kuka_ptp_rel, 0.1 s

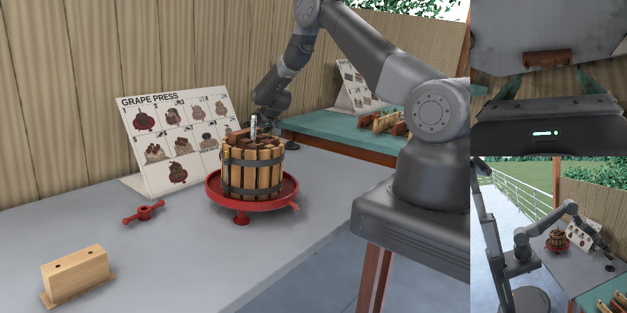R joints 15 69 61 13 8 -15, 788 -252 59, 65 -14 -74, 21 98 0, 110. Torso joints 491. Base. Camera -105 741 440, 67 -67 -34, -70 -71 2

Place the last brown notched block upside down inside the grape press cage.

; hold
